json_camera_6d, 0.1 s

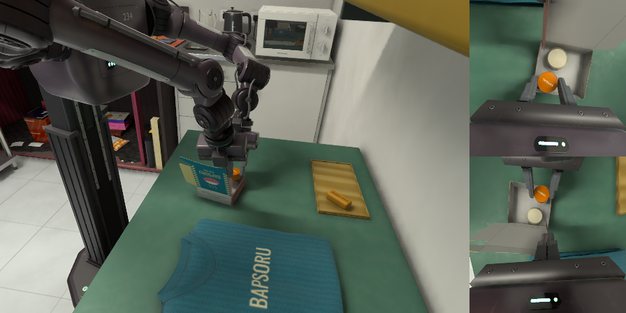R -17 40 752, 12 64 76, 98 3 -18, 0. L -1 40 875, -14 97 19, -96 -18 21, 37. Base. Camera 568, 4 -84 -53
{"right": {"position": [-0.017, 0.040, 0.752], "rotation": [0.136, -0.769, 0.625, 0.983, 0.026, -0.181], "gripper": 0.000}, "left": {"position": [-0.001, 0.040, 0.875], "rotation": [-0.240, 0.152, -0.959, -0.961, -0.180, 0.212], "gripper": 0.037}, "base": [0.000, 0.000, 0.000]}

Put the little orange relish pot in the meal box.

{"right": {"position": [-0.016, 0.041, 0.752], "rotation": [0.163, -0.768, 0.620, 0.979, 0.048, -0.198], "gripper": 0.018}, "left": {"position": [-0.005, 0.057, 0.887], "rotation": [-0.219, 0.157, -0.963, -0.967, -0.169, 0.192], "gripper": 0.035}, "base": [0.000, 0.000, 0.000]}
